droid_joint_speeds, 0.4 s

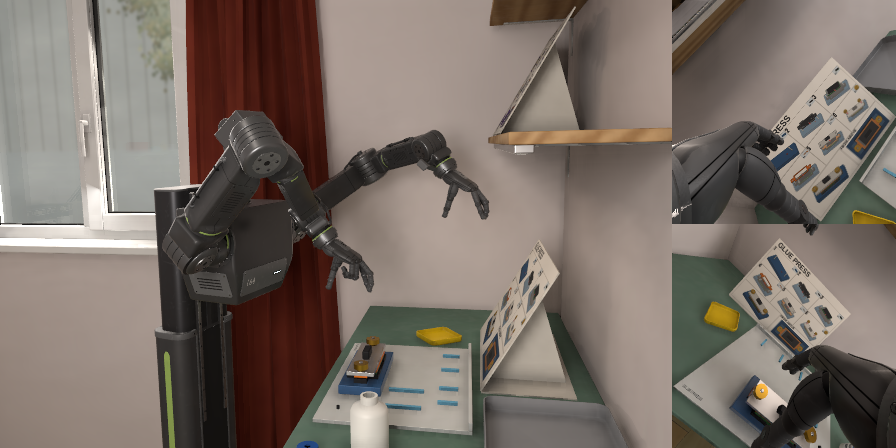R joints 137 12 -111 136 79 -62 113, 344 32 192, 0 -1 -100, 97 25 0, 81, tips 12 -10 103, 20 86 105, 5 90 106, -8 34 56, -18 33 50. L joints 139 52 -119 95 96 -70 40, 559 270 344, 0 0 -100, -100 0 0, 81, tips 13 10 103, 18 -89 104, 3 -90 105, -11 -90 102, -24 -88 86. Torso joints 672. Base. Camera 939 -1207 527, -45 88 -13, 89 45 -2

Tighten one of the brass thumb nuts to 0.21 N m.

done
